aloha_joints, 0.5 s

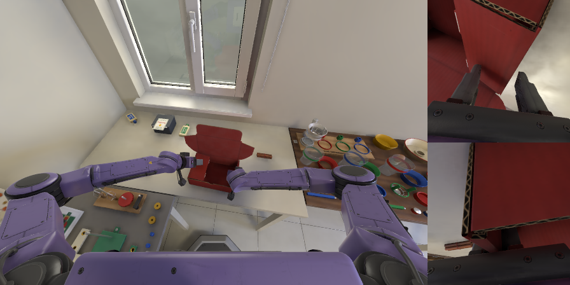R joints 66 39 75 114 -127 -93 132, 462 -121 29, 53 -11 -84, 21 98 0, 13. L joints 66 52 84 113 -124 -46 84, 508 95 77, 46 -41 -79, 21 91 -36, 56. Torso joints 816. Base. Head 0 52. Camera 125 0 726, 62 0 -78, 0 -100 0
[1.158, 0.909, 1.463, 1.968, -2.171, -0.807, 1.459, 0.59, 1.144, 0.672, 1.307, 1.986, -2.221, -1.615, 2.308, 0.14, 0.816, 0.000, 0.000, 0.000, -0.001, 0.900]

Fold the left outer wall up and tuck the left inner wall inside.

[1.167, 0.765, 1.410, 1.930, -2.256, -1.142, 1.618, 0.49, 1.144, 0.673, 1.307, 1.986, -2.223, -1.614, 2.308, 0.04, 0.816, 0.000, 0.000, 0.000, 0.000, 0.900]
